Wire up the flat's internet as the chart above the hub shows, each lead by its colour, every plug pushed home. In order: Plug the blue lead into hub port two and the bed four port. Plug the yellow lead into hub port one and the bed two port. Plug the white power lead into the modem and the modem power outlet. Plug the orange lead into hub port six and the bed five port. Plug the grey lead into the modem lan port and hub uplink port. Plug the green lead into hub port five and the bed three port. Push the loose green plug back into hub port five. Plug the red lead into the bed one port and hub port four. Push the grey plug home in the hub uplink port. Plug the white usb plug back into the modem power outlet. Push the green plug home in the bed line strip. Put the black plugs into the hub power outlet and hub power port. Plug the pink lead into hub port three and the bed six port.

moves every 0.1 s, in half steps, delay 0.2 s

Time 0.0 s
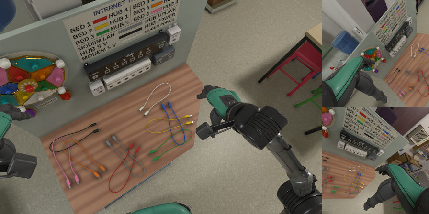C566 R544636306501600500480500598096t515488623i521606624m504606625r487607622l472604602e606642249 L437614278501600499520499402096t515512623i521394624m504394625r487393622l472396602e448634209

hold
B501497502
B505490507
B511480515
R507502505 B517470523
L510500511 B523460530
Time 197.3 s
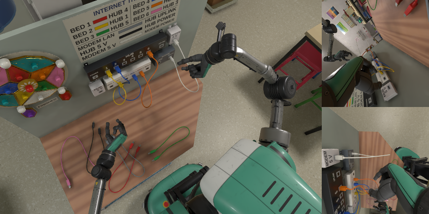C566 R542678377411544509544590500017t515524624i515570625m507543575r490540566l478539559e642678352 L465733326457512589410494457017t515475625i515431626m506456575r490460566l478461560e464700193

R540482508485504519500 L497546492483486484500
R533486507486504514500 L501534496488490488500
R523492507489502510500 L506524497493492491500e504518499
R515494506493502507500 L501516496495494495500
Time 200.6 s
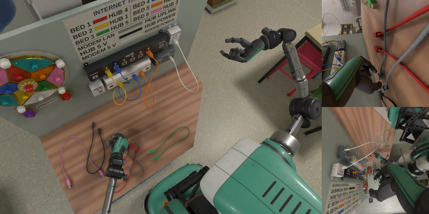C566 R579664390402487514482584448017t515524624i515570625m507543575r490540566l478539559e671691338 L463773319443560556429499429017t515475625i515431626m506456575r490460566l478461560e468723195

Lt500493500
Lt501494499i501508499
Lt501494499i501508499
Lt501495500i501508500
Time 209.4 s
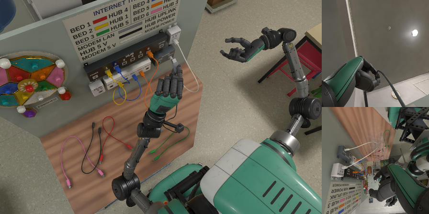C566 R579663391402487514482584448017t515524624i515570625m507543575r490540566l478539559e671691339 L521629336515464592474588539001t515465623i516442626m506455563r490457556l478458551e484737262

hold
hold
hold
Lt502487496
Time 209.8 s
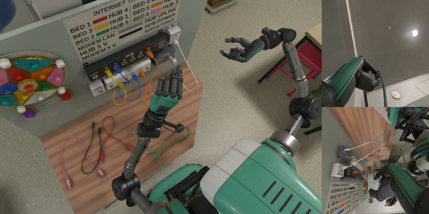C566 R579663391402487514482584448017t515524624i515570625m507543575r490540566l478539559e671691339 L521629336515464592474588539001t515465623i516442626m506455563r490457556l478458551e484737262

hold
hold
hold
hold
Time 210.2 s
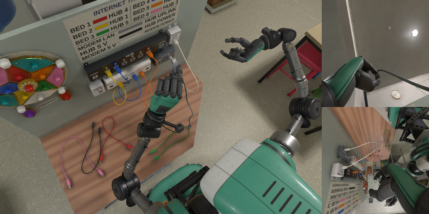C566 R579663391402487514482584448017t515524624i515570625m507543575r490540566l478539559e671691339 L521629336515464592474588539001t515465624i516442626m506455563r490457556l478458551e484737262

hold
hold
hold
hold
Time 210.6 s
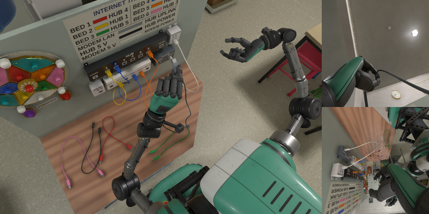C566 R579663391402487514482584448017t515524624i515570625m507543575r490540566l478539559e671691339 L521629336515464592474588539001t515465624i516442626m506455563r490457556l478458551e484737262

hold
hold
hold
Lt503487496
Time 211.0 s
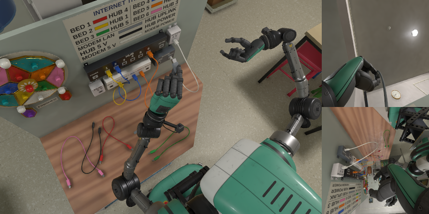C566 R579663391402487514482584448017t515524624i515570625m507543575r490540566l478539559e671691339 L521629336515464592474588539001t515465624i516442626m506455563r490457556l478458551e484737262

hold
hold
hold
hold
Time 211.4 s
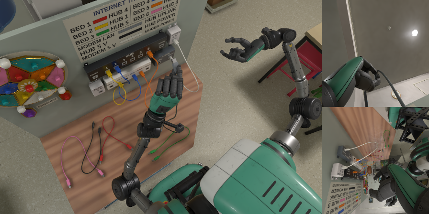C566 R579663391402487514482584448017t515524624i515570625m507543575r490540566l478539559e671691339 L521629336515464592474588539001t515465624i516442626m506455563r490457556l478458551e484737262

hold
hold
hold
hold
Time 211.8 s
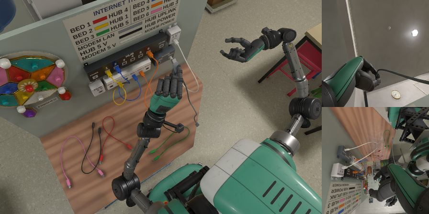C566 R579663391402487514482584448017t515524624i515570625m507543575r490540566l478539559e671691339 L521629336514464592474588539001t515465624i516442626m506455563r490457556l478458551e484737262

hold
hold
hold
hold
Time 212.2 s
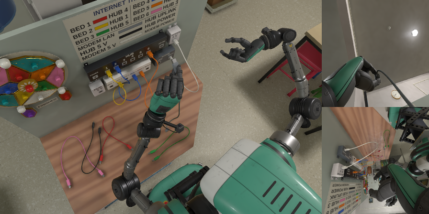C566 R579663391402487514482584448017t515524624i515570625m507543575r490540566l478539559e671691339 L521629336515464592474588539001t515465624i516442626m506455563r490457556l478458551e484737262

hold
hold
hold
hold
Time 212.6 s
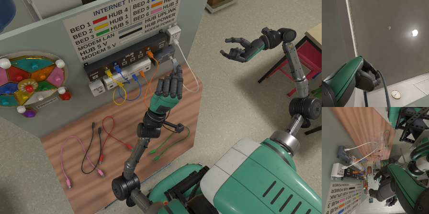C566 R579663391402487514482584448017t515524624i515570625m507543575r490540566l478539559e671691339 L521629336515464592474588539001t515465624i516442626m506455563r490457556l478458551e484737262

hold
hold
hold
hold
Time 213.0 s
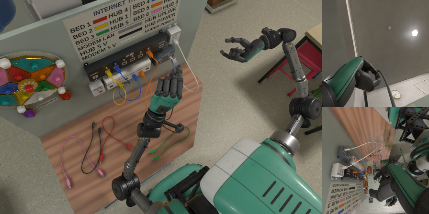C566 R579663391402487514482584448017t515524624i515570625m507543575r490540566l478539559e671691339 L521629336515464592474588539001t515465624i516442626m506455563r490457556l478458551e484737262

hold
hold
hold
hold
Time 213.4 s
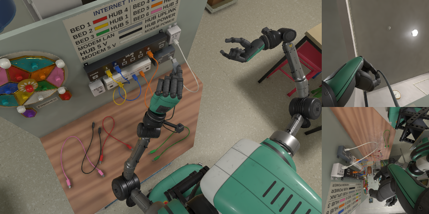C566 R579663391402487514482584448017t515524624i515570625m507543575r490540566l478539559e671691339 L521629336515464592474588539001t515465624i516442626m506455563r490457556l478458551e484737262

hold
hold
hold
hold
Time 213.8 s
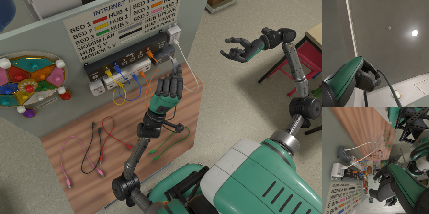C566 R579663391402487514482584448017t515524624i515570625m507543575r490540566l478539559e671691339 L521629336515464592474588539001t515465624i516442626m506455563r490457556l478458551e484737262

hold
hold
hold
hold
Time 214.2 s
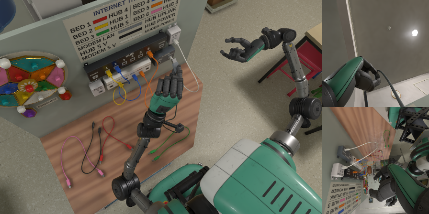C566 R579663391402487514482584448017t515524624i515570625m507543575r490540566l478539559e671691339 L521629336515464592474588539001t515465624i516442626m506455563r490457556l478458551e484737262

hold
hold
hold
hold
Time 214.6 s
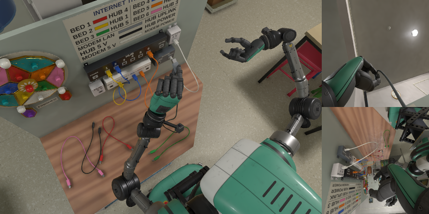C566 R579663391402487514482584448017t515524624i515570625m507543575r490540566l478539559e671691339 L521629336515464592474588539001t515465624i516442626m506455563r490457556l478458551e484737262

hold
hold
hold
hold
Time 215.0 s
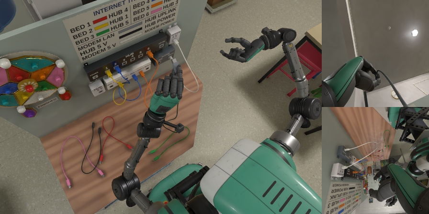C566 R579663391402487514482584448017t515524624i515570625m507543575r490540566l478539559e671691339 L521629336515464592474588539001t515465624i516442626m506455563r490457556l478458551e484737262

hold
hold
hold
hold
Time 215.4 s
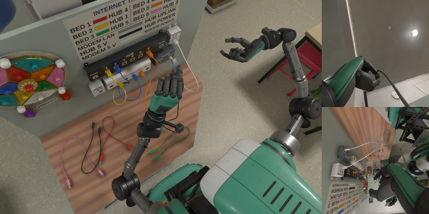C566 R579663391402487514482584448017t515524624i515570625m507543575r490540566l478539559e671691339 L521629336515464592474588539001t515465624i516442626m506455563r490457556l478458551e484737262

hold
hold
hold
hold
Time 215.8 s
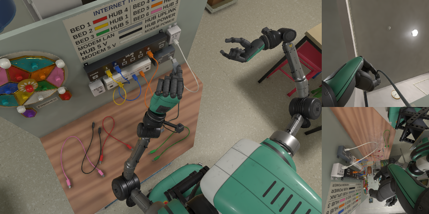C566 R579663391402487514482584448017t515524624i515570625m507543575r490540566l478539559e671691339 L521629336515464592474588539001t515465624i516442626m506455563r490457556l478458551e484737262

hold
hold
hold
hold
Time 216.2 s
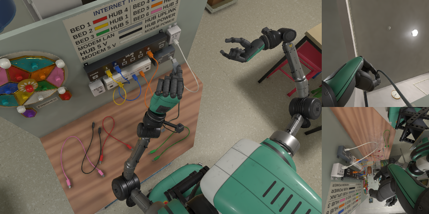C566 R579663391402487514482584448017t515524624i515570625m507543575r490540566l478539559e671691339 L521629336515464592474588539001t515465624i516442626m506455563r490457556l478458551e484737262

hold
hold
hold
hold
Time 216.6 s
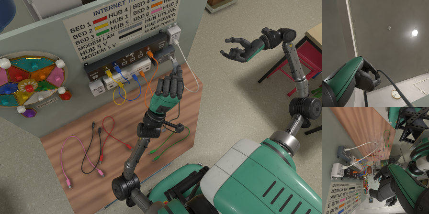C566 R579663391402487514482584448017t515524624i515570625m507543575r490540566l478539559e671691339 L521629336515464592474588539001t515465624i516442626m506455563r490457556l478458551e484737262

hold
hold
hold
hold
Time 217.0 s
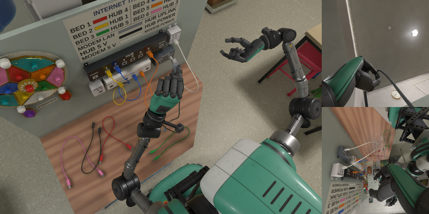C566 R579663391402487514482584448017t515524624i515570625m507543575r490540566l478539559e671691339 L521629336515464592474588539001t515465624i516442626m506455563r490457556l478458551e484737262

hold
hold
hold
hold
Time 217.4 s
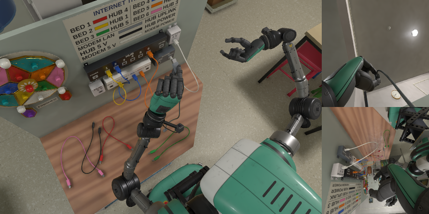C566 R579663391402487514482584448017t515524624i515570625m507543575r490540566l478539559e671691339 L521629336515464592474588539001t515465624i516442626m506455563r490457556l478458551e484737262

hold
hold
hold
R488514490493506495500
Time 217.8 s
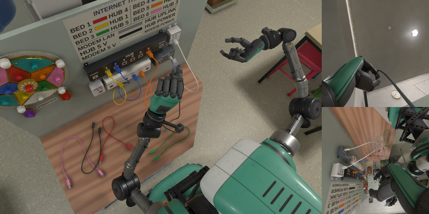C566 R579663391402487514482584448017t515524624i515570625m507543575r490540566l478539559e671691339 L521629336515464592474588539001t515465624i516442626m506455563r490457556l478458551e484737262

R475528480484512488500
R465540471475520480500
R459546468468526475500
R454548464466528473500
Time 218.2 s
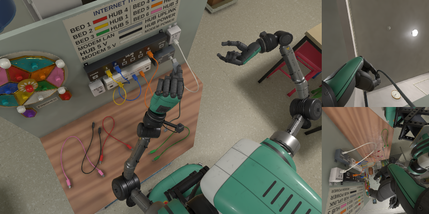C566 R575669387403497523484579441017t515524624i515570625m507543575r490540566l478539559e672692338 L521629336515464592474588539001t515465624i516442626m506455563r490457556l478458551e484737262

R452550463463528471500
R454552462463528471500
R454552464463528471500
R452552465463530471500
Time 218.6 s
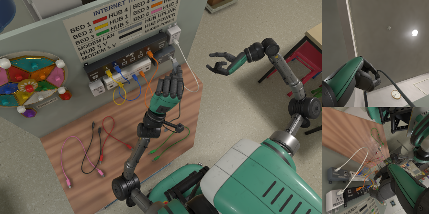C566 R565681381411524539485565426017t515524624i515570625m507543575r490540566l478539559e670691340 L521629336514464592474588539001t515465624i516442626m506455563r490457556l478458551e484737262

R452552463463530471500
R452552463463530471500
R452550465461528471500e448486530
R453552467461528471500
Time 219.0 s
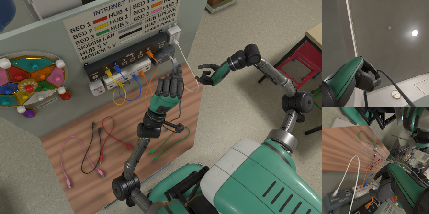C566 R556693373429553547479548415017t515524624i515570625m507543575r490540566l478539559e661690346 L521629336514464592474588539001t515465624i516442626m506455563r490457556l478458551e484737262

R453552467463530471500
R452552465463530471500
R452552465463530471500
R454552466463528471500
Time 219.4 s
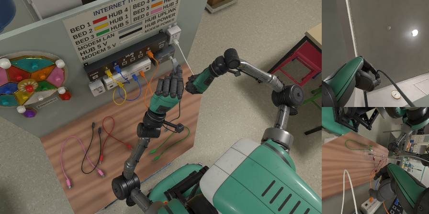C566 R546705366452577541469529410017t515524624i515570625m507543575r490540566l478539559e649688352 L521629337514464592474588539001t515465624i516442626m506455563r490457556l478458551e484737262

R454554466464528473500
R454556464464530473500
R454556464463530471500
R456554464463528471500
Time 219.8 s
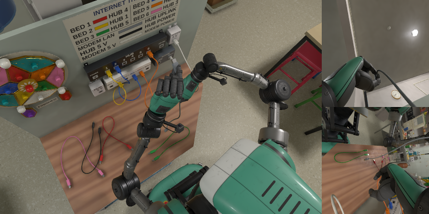C566 R538717358477594526454513412017t515524624i515570625m507543575r490540566l478539559e635689356 L521629336514464592474588539001t515465624i516442626m506455563r490457556l478458551e484737262

R456554464464528473500
R458556464464530473500
R460558462464530473500
R464556461466528473500
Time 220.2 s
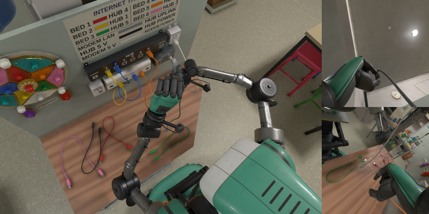C566 R529729350501600501438502422017t515524624i515570625m507543575r490540566l478539559e622692357 L521629336514464592474588539001t515465624i516442626m506455563r490457556l478458551e484737262

R467556458466528473500
R474550459468526475500
R482542460472522478500
R494530462480516487500
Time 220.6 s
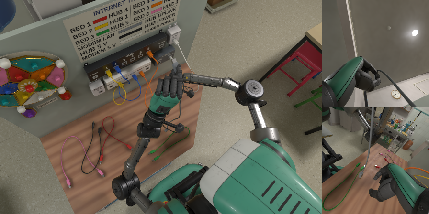C566 R523741340519595474423498436017t515524624i515570625m507543575r490540566l478539559e613698356 L521629336514464592474588539001t515465624i516442626m506455563r490457556l478458551e484737262

R505522463489510492500
R507510477495504497500
hold
R500500500
